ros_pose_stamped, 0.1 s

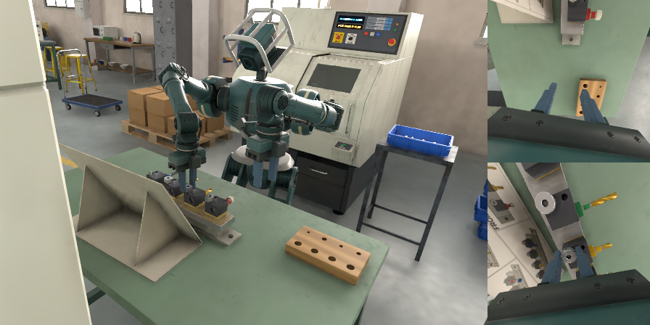R 550 -19 125, 0 0 -100, -95 32 0, 26. L 603 253 245, 0 0 -100, -93 36 0, 46. Base. Camera 1327 496 631, -84 -35 -41, -41 91 6
right_pose: {position: {x: 0.5501, y: -0.0188, z: 0.1246}, orientation: {x: -0.581, y: 0.814, z: -0.001, w: 0.002}}
right_gripper: {position: 0.0263}
left_pose: {position: {x: 0.6029, y: 0.2529, z: 0.2450}, orientation: {x: 0.567, y: -0.824, z: -0.001, w: 0.001}}
left_gripper: {position: 0.0458}
base: {forward: 0.0000, left: 0.0000, turn_left: 0.000}

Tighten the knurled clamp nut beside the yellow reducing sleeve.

right_pose: {position: {x: 0.5489, y: -0.0185, z: 0.1231}, orientation: {x: -0.705, y: 0.710, z: 0.004, w: -0.002}}
right_gripper: {position: 0.0413}
left_pose: {position: {x: 0.6027, y: 0.2529, z: 0.2450}, orientation: {x: 0.567, y: -0.824, z: -0.001, w: 0.000}}
base: {forward: -0.0001, left: -0.0001, turn_left: 0.000}
